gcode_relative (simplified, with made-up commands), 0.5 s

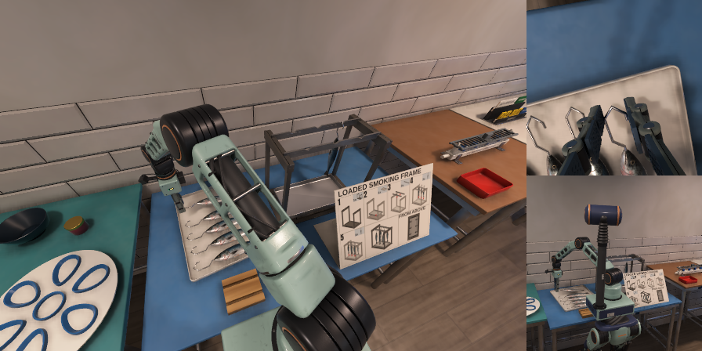R 597 261 78, 3 1 -100, 99 10 4, 29. Base. Head -19 44. Camera -2 108 742, 68 -24 -69, -33 -94 0

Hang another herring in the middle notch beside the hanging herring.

G91 G1 X1.2 Y-6.6 Z108.8 A7.5 B2.0 C0.6 S25.7
